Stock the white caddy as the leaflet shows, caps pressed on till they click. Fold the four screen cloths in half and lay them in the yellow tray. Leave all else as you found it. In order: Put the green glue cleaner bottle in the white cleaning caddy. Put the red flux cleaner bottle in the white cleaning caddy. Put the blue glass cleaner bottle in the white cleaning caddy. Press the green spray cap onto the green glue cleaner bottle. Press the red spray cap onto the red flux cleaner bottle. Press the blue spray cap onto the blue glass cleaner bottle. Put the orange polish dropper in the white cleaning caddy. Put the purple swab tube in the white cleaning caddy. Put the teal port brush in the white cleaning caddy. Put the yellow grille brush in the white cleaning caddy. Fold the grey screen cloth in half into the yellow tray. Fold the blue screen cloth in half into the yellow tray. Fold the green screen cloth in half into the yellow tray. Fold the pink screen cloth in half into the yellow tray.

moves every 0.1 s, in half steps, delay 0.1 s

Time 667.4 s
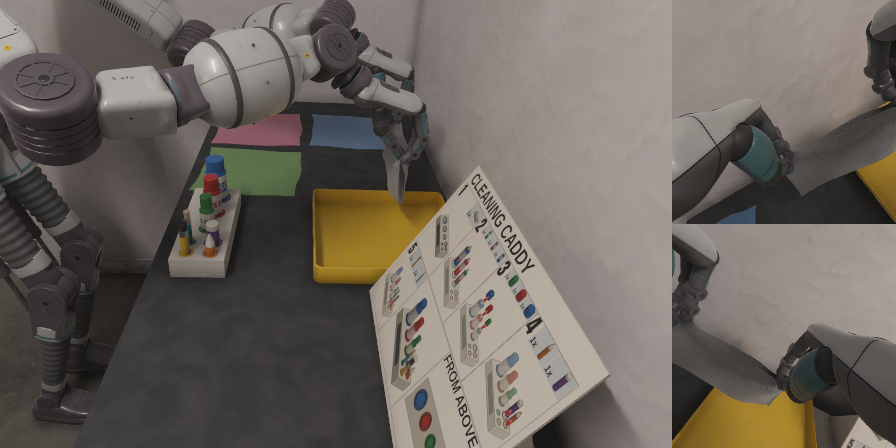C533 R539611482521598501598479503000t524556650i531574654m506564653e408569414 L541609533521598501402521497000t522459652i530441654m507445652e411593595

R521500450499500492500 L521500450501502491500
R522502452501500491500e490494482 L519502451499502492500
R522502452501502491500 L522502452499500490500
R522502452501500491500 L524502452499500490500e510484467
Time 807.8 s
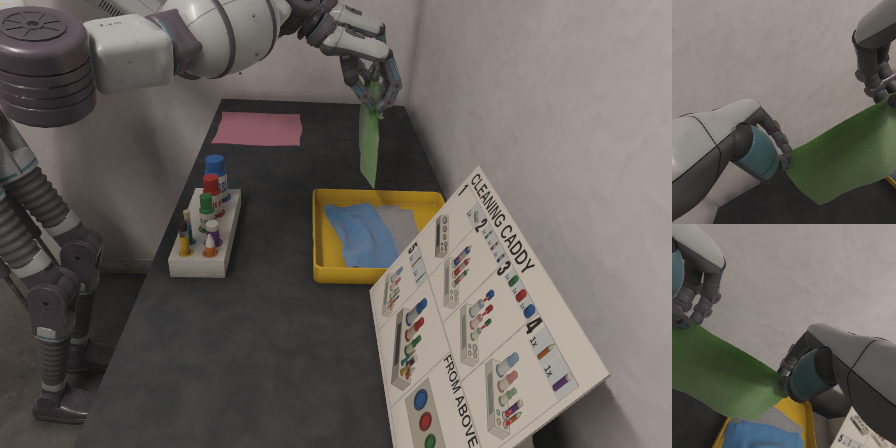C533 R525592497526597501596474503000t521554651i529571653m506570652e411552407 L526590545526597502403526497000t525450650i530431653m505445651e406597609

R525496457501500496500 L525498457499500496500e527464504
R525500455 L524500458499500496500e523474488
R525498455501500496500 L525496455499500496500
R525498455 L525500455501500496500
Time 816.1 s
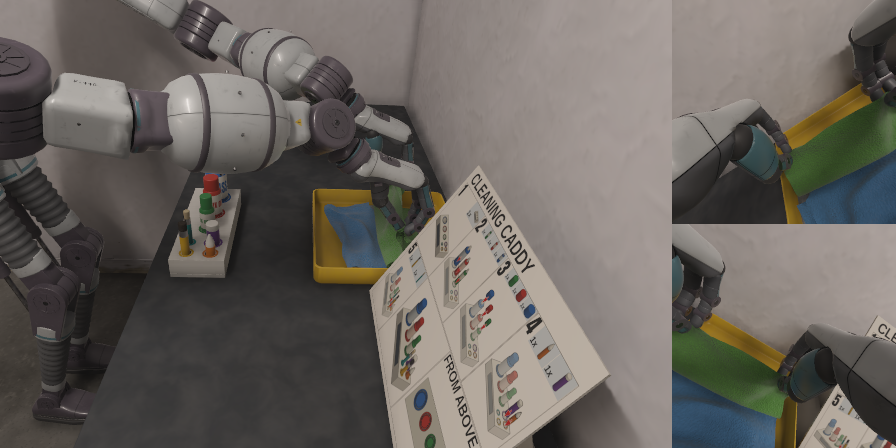C533 R539634451519598501598481503000t521554651i529571653m506570652e401560401 L539632499518598501402518497000t525450650i530431653m505445651e422578581

R515506501498500501500 L517506500
R511506501 L515506499500500500500
R506510500501500502500 L506510500501500502500e506486494
R502512499501500502500 L502512499e508486499
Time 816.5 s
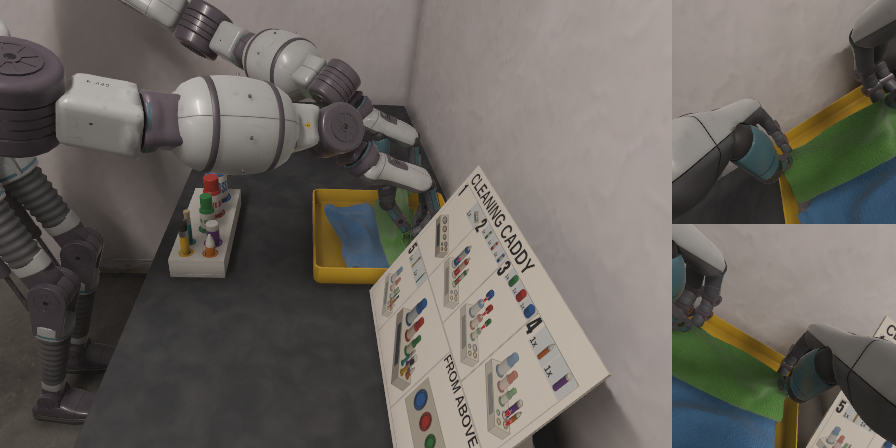C533 R541635451518598501598482503000t521554651i529571653m506570652e403561403 L542634499517599501402517497000t525450650i530431653m505445651e423576579

R496514501 L498512501e506490504
R492518501499500503500 L494516500499500503500e504496505
R489516499 L490516501e502500506
R489516499501500502500 L487518500501500502500e497506503
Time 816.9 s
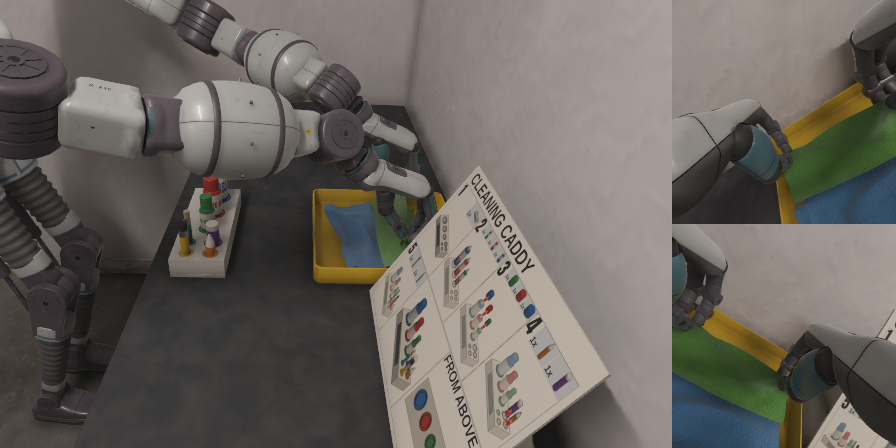C533 R540639451516599500599484503000t521554651i529571653m506570652e403562404 L541637499516599501401516497000t525450650i530431653m505445651e423575580

R487518498501500502500 L487518500501500502500
R487520498 L487518500499500503500
R487518500501500502500 L487518500499500503500
R487518500 L487518500501500504500
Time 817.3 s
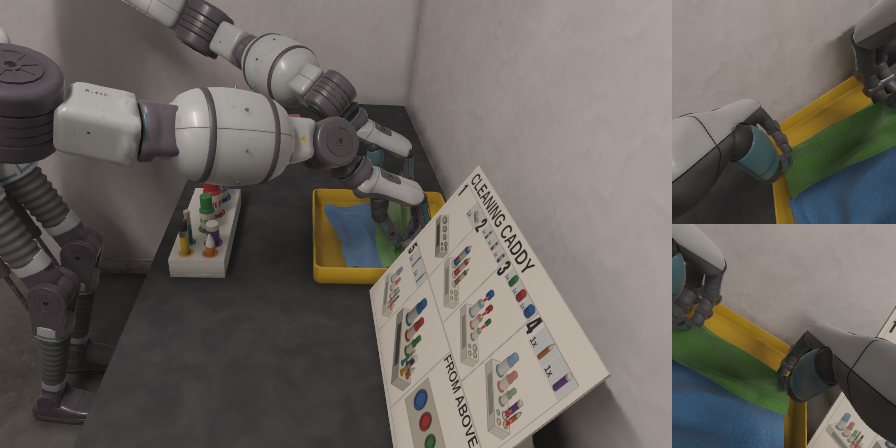C533 R537642451515599501599485503000t521554651i529571653m506570652e402563403 L538640499515599500401515497000t525450650i530431653m505445651e422576580

R487516500499500503500 L487518500
R489518499 L487518498501500502500
R490516501501500502500 L489516499499500503500
R491514499501500502500e499498496 L492514501
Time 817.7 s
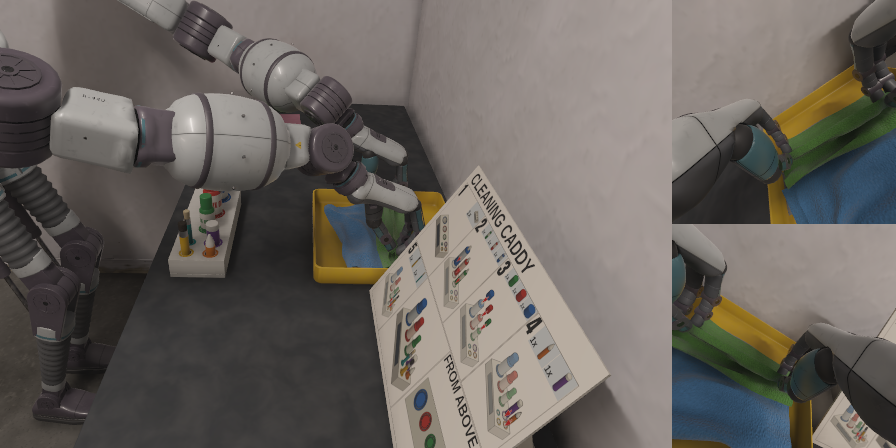C533 R534646451514599501599486503000t521554651i529571653m506570652e401565402 L535644499513599501401513497000t525450650i530431653m505445651e421579581

R493510498501500502500 L494510500
R496508499 L496508499
hold
R498500501 L498502501
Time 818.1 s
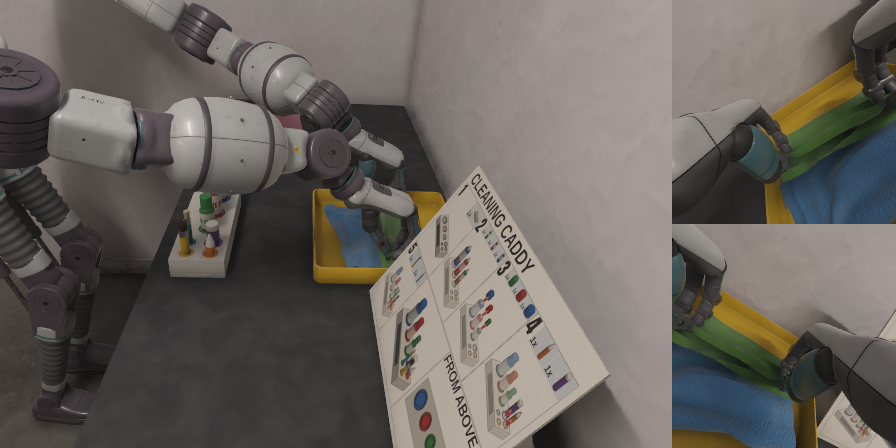C533 R533648451513599501599487503000t521554651i529571653m506570652e400564402 L534646499513599501401513497000t525450650i530431653m505445651e421580581

hold
hold
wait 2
R504500499t504523490 L504500499501500502500t500482493m502504498
R506500500499500503500t502511495i500492497m500502500 L506500500t499492497i500505498m501495501
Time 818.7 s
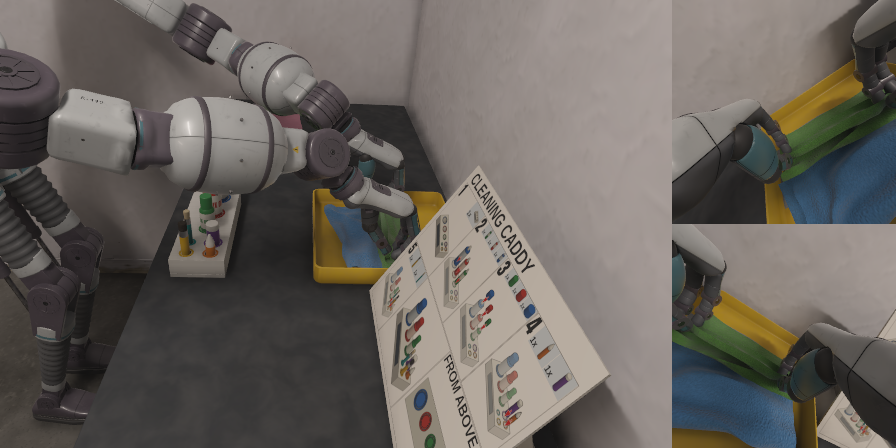C533 R533648451513599501599487503000t521554651i529571653m506570652e401564402 L534646499512599501401512497000t525450650i530431653m505445651e421580581

R507500502t501487501i500509500m500514501 L506500500501500502500t497512502i500489501m500476504
R507500502501500502500t500470503i500520501m500521502 L507502502499500503500t497526504i500478502m499462505
R506500500501500502500t500468503i500523502 L506498500499500503500t497528504i500477502m500470502
R508498499499500503500t500479501i500514501m500510501 L506498500501500502500i500486501m500485499
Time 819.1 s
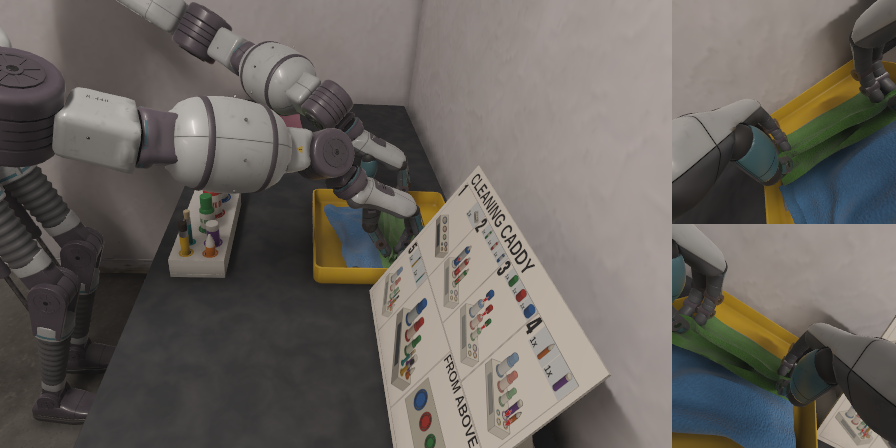C533 R534648451511599501599489503018t522542652i529580654m506583653e402564403 L535646499511599501401511497018t522460652i530420654m505422656e421579579

R506500500499500503500t500493500 L506500500501500502500i500496500e508484493
R506500500501500504500 L506500500499500503500t500502500m500499499e511480494
R506500500 L508498499499500503500e509480495
R507500502499500503500 L506502500e508484493
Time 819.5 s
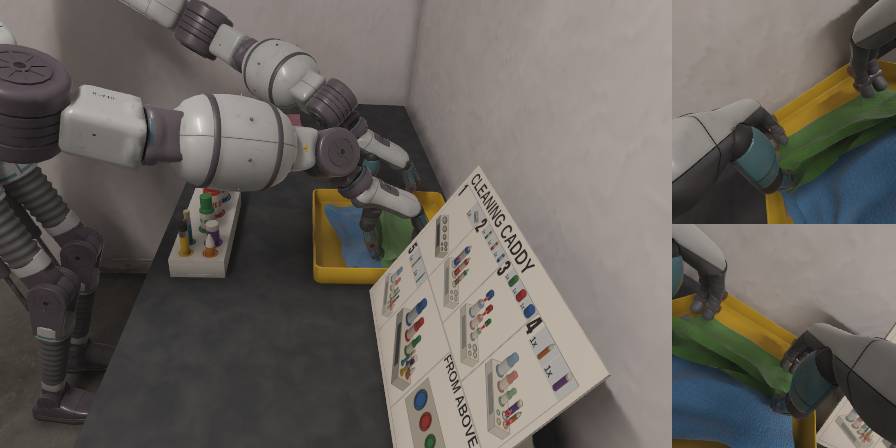C533 R536647451509600501600491503050t521522653i529593655m506593654e404563405 L537646499509600500400509497050t521478654i530407655m506407654e423575578

R506502500499500503500 L506500500501500502500e509484495
R508498499 L507498502501500502500e509482495
R506500500501500502500 L506500500499500504500e508482493
R506500500 L506500500e508482493
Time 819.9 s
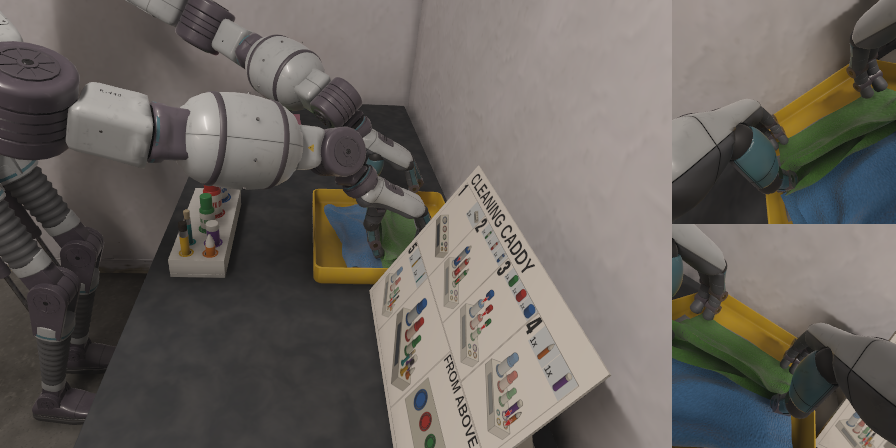C533 R537648451508600501600492503050t521523653i529593655m506593654e405563407 L538646499507600501400507497050t521478654i530407655m506407654e424572576

R506500500499500503500 L506498500e508484493
R506496500499500503500 L506498500501500502500e506484494
R505492502 L504494501e508484497
R502488499 L503488501e508484504
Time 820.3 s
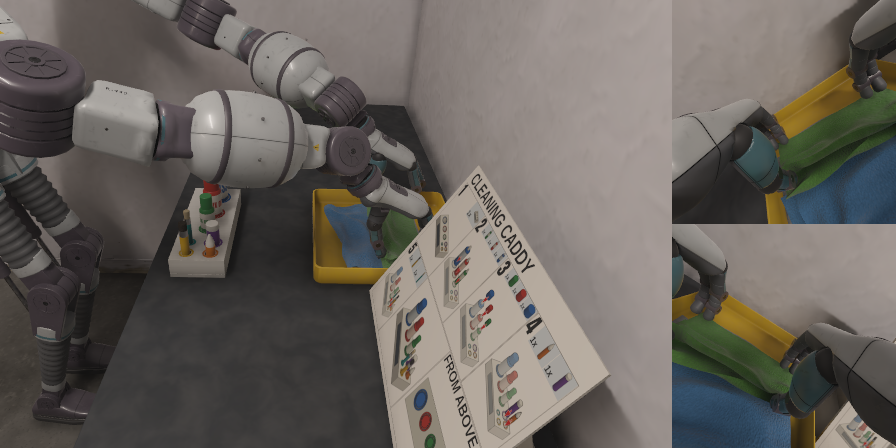C533 R538647451506600500600494503050t521523653i529593655m506593654e407563408 L539646499506600501400506497050t521478654i530407655m506407654e426568575

R498478501 L497476499e507484514
R489470499 L489468499
R481462500 L484460501
R478454497 L479454501
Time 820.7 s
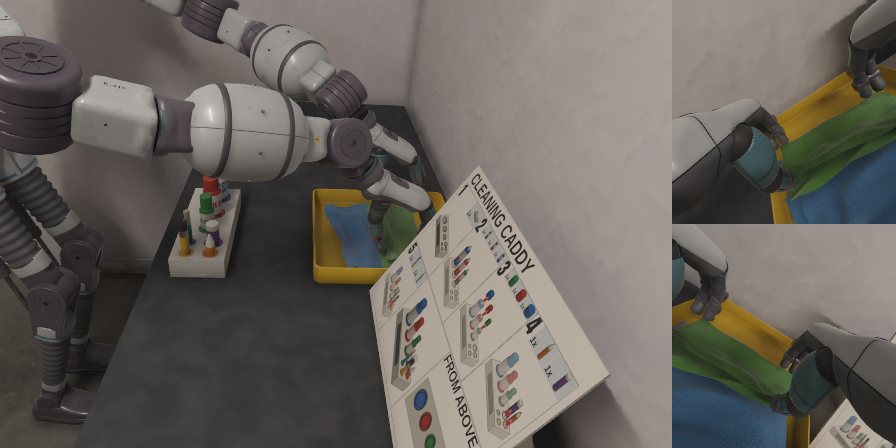C533 R538644451506600500600494504050t521523653i529593655m506593654e406561406 L539642499506600501400506497050t521478654i530407655m506407654e427566578

R477452500 L476452498
R476456498 L477456500
R481462500e488478479 L483464500
R489470498 L489470499
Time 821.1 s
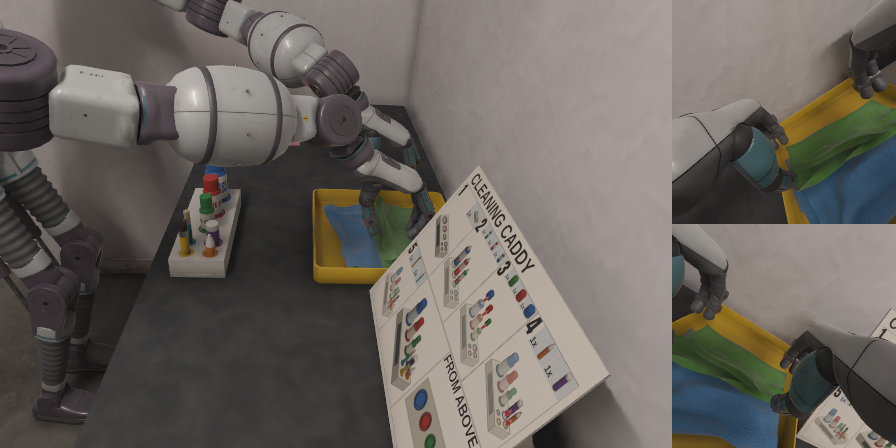C533 R533634451506600500600494503050t521523653i529593655m506593654e402558400 L534632499506600501400506497050t521478654i530407655m506407654e428564585

R494484500 L493484498
hold
hold
hold
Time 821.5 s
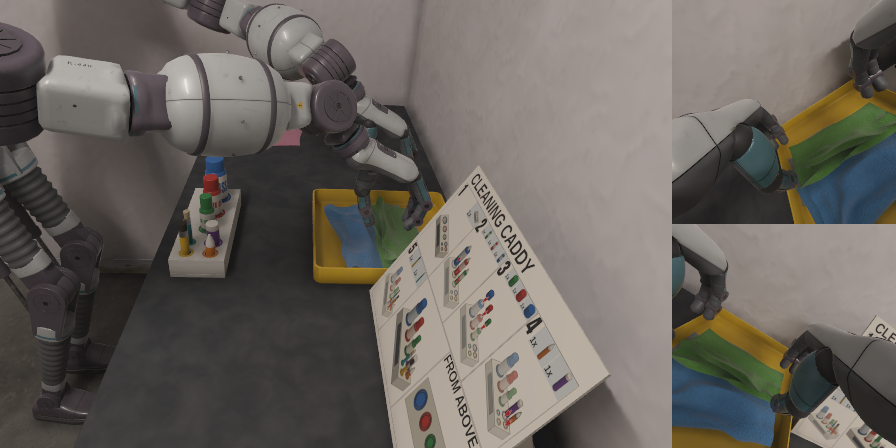C533 R531630451506600500600494503050t521523653i529593655m506593654e401555398 L532628499506600501400506497050t521478654i530407655m506407654e428563587

hold
hold
Rt500504500i500498500m500498500 Lt500496500i500502500m500502500
R500506500501500502500t500508500i500495500m500495500 L500504500t500493500i500505500m500505500
R499510498t500510500i500491500m500492500 L500508500499500503500t500490500i500508500m500508500
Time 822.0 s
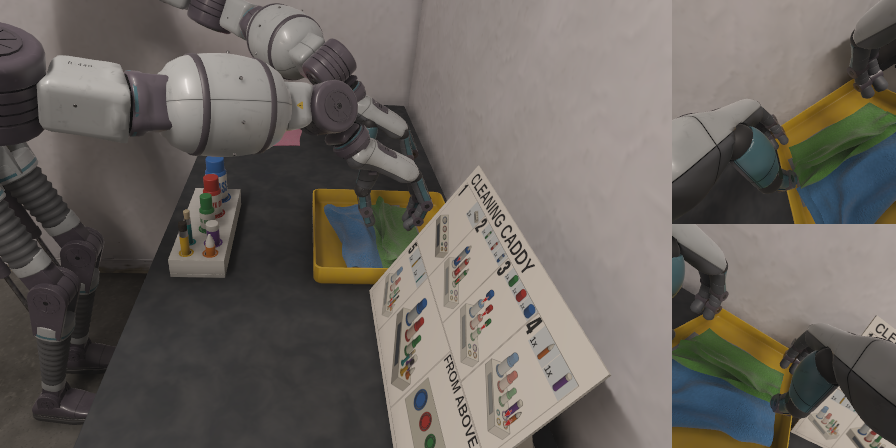C533 R531630451506600500600494503049t522523653i529593655m506592654e401555398 L532628499505600501400505497049t521477654i530407655m506407654e429563587

R499512498499500503500t500505500i500490500 L500512500t500494499i500510500m500510500
R499512498499500504500t500504500i500495500m500495500 L502510499499500503500t500495500i500505500m500505500
R498512501t500501500m500499500 L500510500499500504500t500496500i500505500m500505500
R497510499501502502500t500509498i500495499m500497499 L500510500e502496493
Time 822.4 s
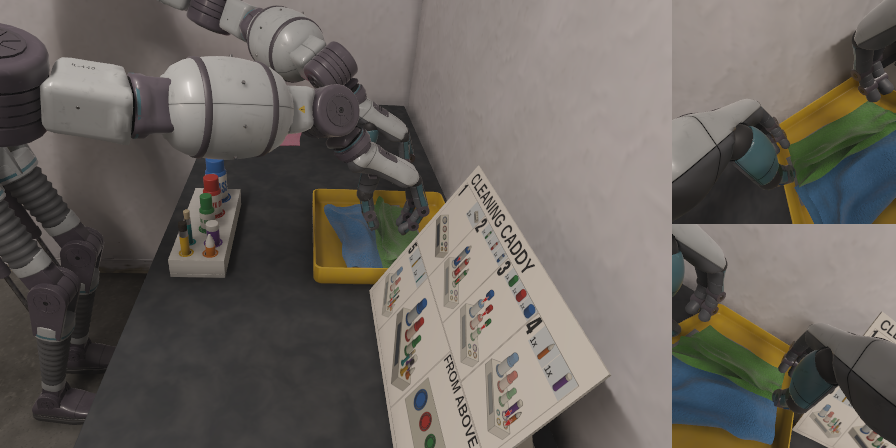C533 R531632451503600500600497503031t522532654i529583655m506584654e402556399 L532630499503600500400503497029t521467653i530418655m506417654e428564586

R497510499499502503500t500502500i500498500m500498500 L499512498501500502500t500496499i500504499e502496495
R499512498499500503500t500505499i500496499m500498500 L501510497501500502500t500499500i500501500
R500514500499500504500t501513497i500491498m500495499 L500512500
R499510498t500499500i501500500m499500500 L500510500499500503500
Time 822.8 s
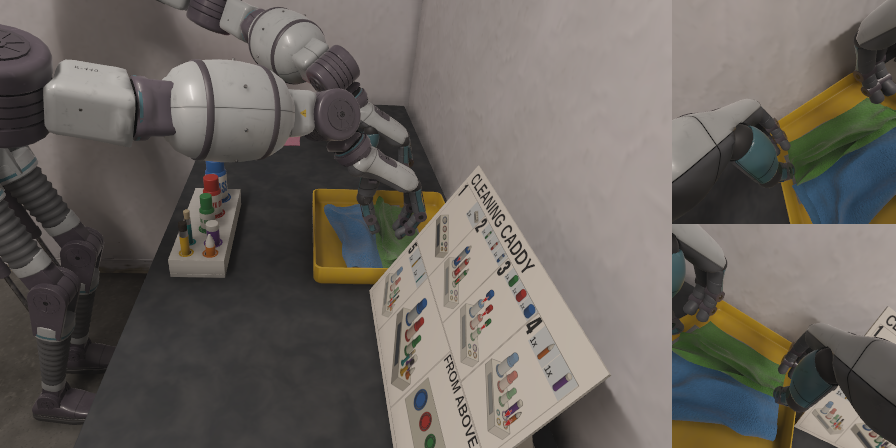C533 R530635450501600500600499503022t522538653i529579654m506582654e402557400 L532633499501600500400501497023t522464653i530421654m506420654e428564585

R498510501501500502500m500500501 L500510500499500504500t500499500
R497512499501500502500m500501501 L500510500t500499500
R497512499499500504500i500502501 L500510500501500502500
R499510496 L501510502499500503500
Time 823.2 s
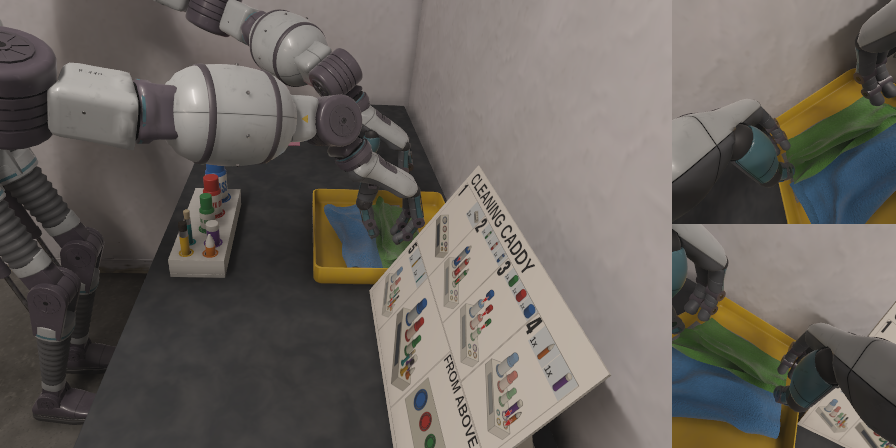C533 R530637450499600500600501503024t522536653i530580654m506581655e403557401 L532635499499600500400499497023t522464653i530420655m506420654e428564583

R499510498499500503500 L500510500499500503500
R499512498501500502500 L500512500499500503500
R499512498501500504500 L502512499501500502500
R499512498 L502512499501500502500
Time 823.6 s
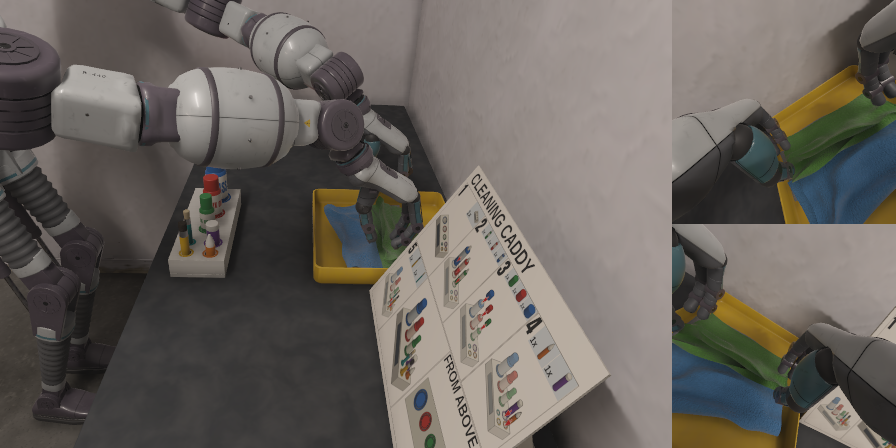C533 R530639450497600500600503503024t521536653i530580655m506581655e403558401 L532637499497600499400497497023t522464653i530420655m506420654e428565583

R502510499499500503500 L501510497
R502512499499500503500 L500512500499500503500
R504510501 L501510502
R504510501 L503510501
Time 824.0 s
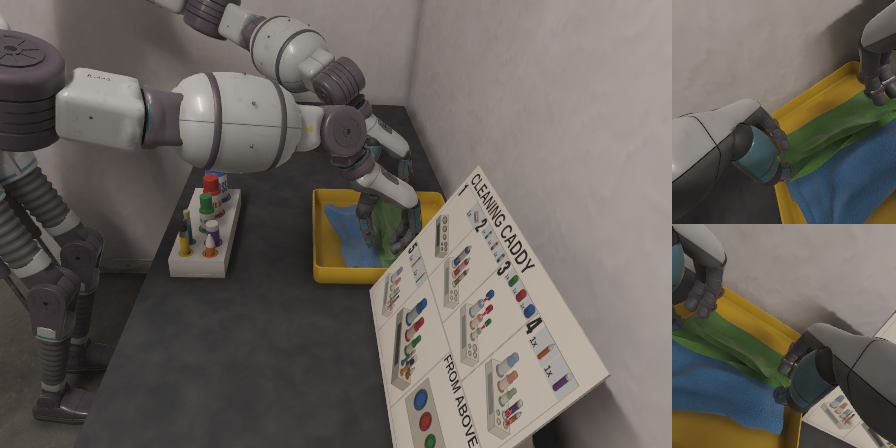C533 R530642449495600500600505503024t521536653i530580655m506581655e404559403 L532640499495600499400495497023t522464653i530420655m506420654e427566581

R504510501 L502510499
R506510498 L502512499
R508510499e507498508 L503512501
R508510499 L503510501
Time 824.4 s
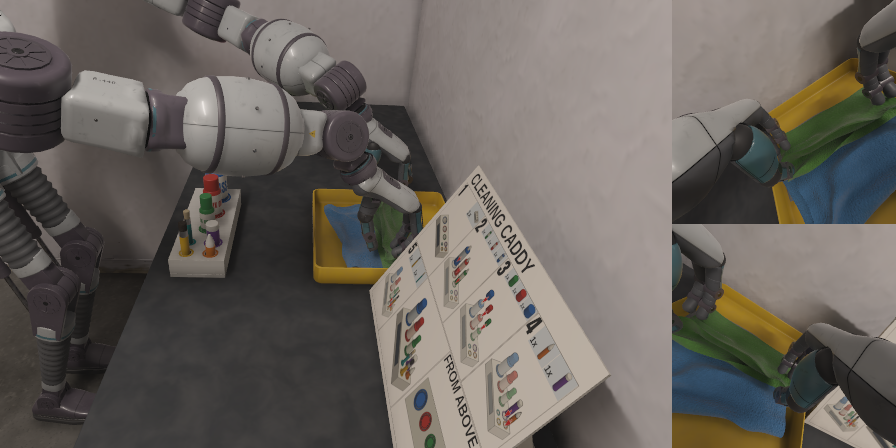C533 R531644449495600500600505503024t521536653i530580655m506581655e405560405 L533642499495600499400495497023t522464653i530420655m506420654e427567579

R509508501 L502508499
R507510502 L500512500
R507510502 L500512500e502496495
R506508500 L502510499e502492495
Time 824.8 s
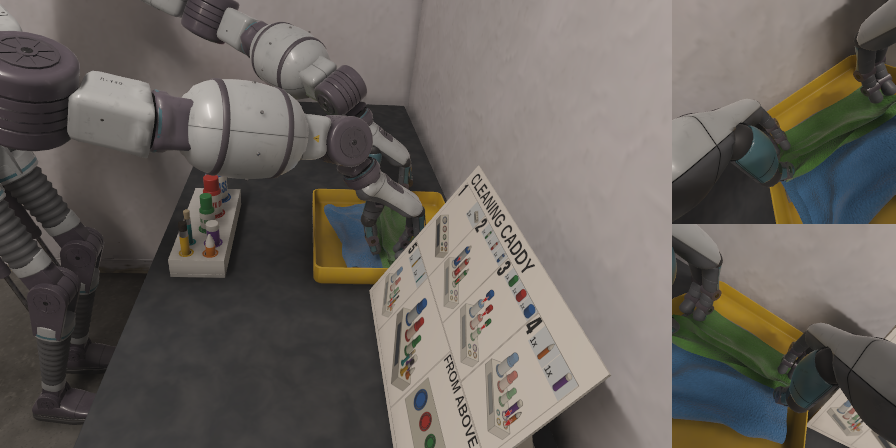C533 R532646450495600500600505503024t521536653i530580655m506581655e406560406 L533644499495600499400495497023t522464653i530420655m506420654e427567578

R506510498 L504508499e502492495
R506510500 L501512497e502496495
R508510499 L502510499e502494495
R500500500 L500500500
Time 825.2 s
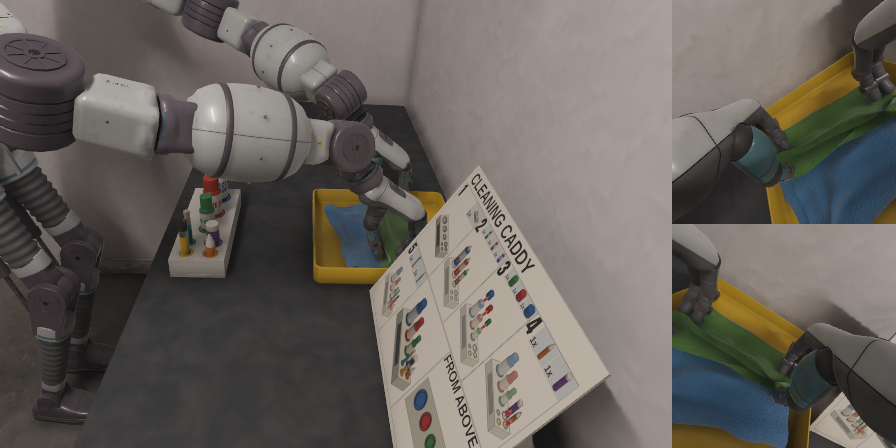C533 R533648449495600500600505503024t521536653i530580655m506581655e407561408 L533646498496600499400496497023t522464653i530421655m506420654e427566577

R498498501 L501498502
hold
hold
hold
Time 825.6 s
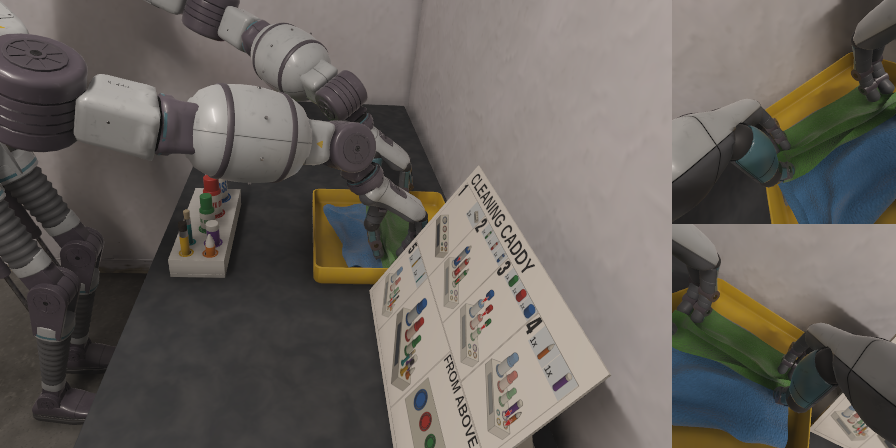C533 R534648449495600500600505503024t521536653i530580655m506581655e407561408 L533646498496600499400496497023t522464653i530421655m506420654e427565577

R500500500
Li499499500
R504500501 L499502503
R513502500 L499504503
R513504502
R507506502 L500506500
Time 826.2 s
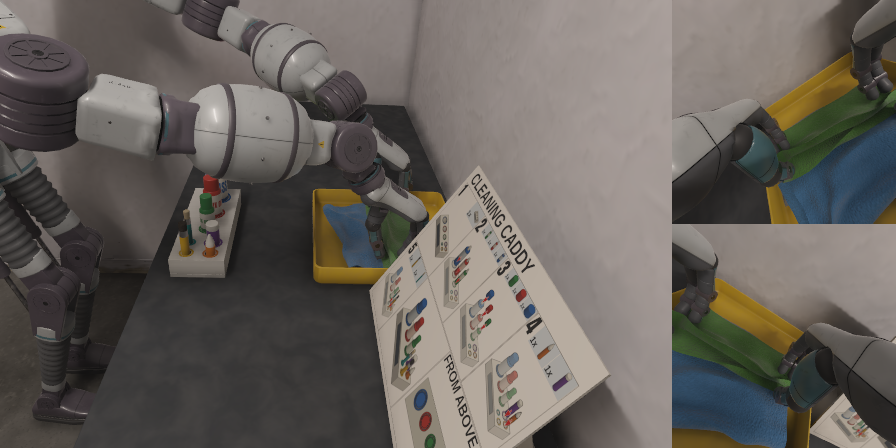C533 R535648449495600500600505503024t521536653i530580655m506581655e408561409 L533646499496600499400496497023t522464653i529420655m506420654e427565578

Li501500500
R499504498 L499504498
R499504498 L499502498
R500506500 L500504500i500501500
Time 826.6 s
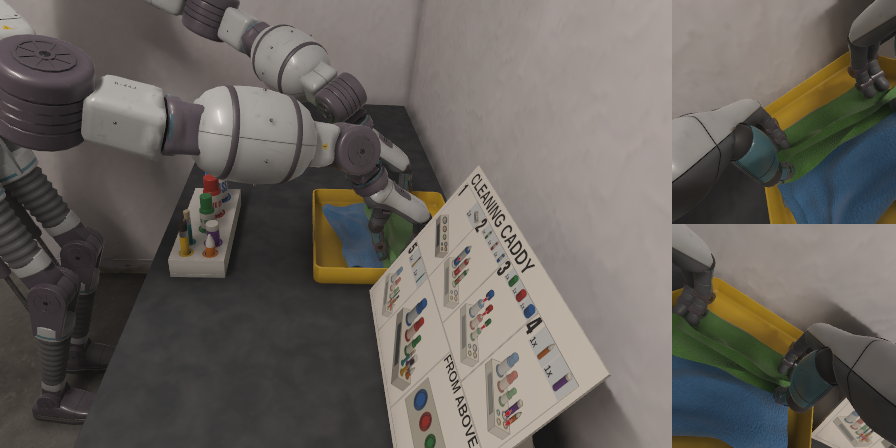C533 R536649449495600500600505503024t521536653i530580655m506581655e409562410 L533647499496600499400496497023t522463653i530420655m506420654e427566577

R500506500 L500504500
R500506500 L500506500
R500506500 L500506500
R498506501501500502500 L500506500
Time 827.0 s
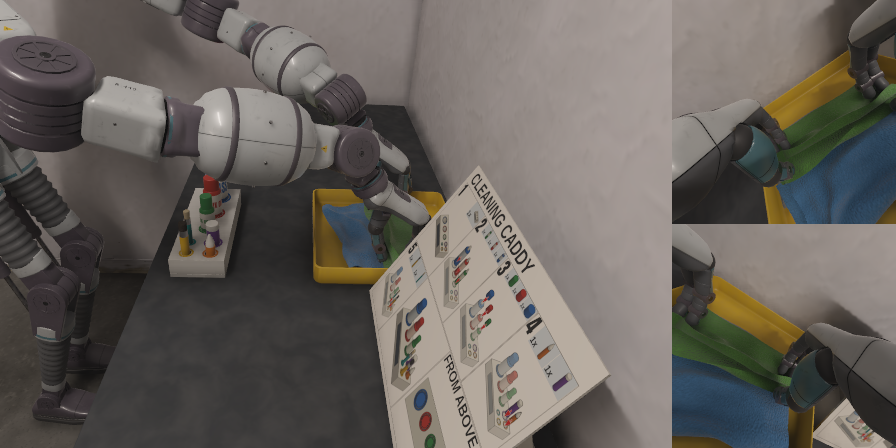C533 R536650449495600500600505503024t521536653i530580655m506580654e409562410 L533648499496600499400496497023t522463653i530420655m506420654e427566577

Rm500501500
R500504500
Ri499501499
Lt500501500
